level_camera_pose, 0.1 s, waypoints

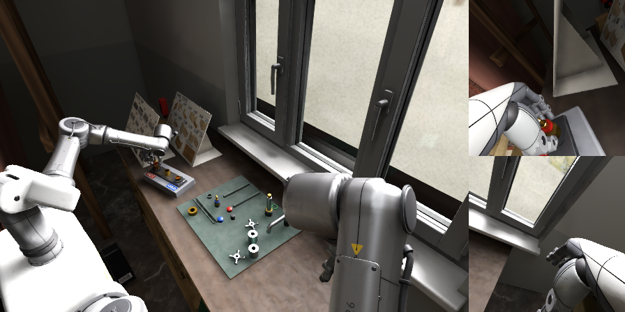R 194 466 308, 0 100 1, 96 0 27, 104, tips 9 -10 133, 25 112 135, 7 113 135, -11 113 131. L -443 822 1143, 0 100 0, 88 0 -47, 26, tips 15 -28 134, 26 -71 136, 7 -71 135, -11 -44 71. Base. Camera 1690, -3 57 82, 100 5 0
R548617327500600501596500527104t500500500i500500500m500500500r500500500 L389705536500600500588500453026t500500500i500500500m500500500r500500500 B500500500

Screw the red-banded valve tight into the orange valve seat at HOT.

R548616327499600500596500528104 L389705536500600500585500448019t500497501i500506500m500505500r500500499
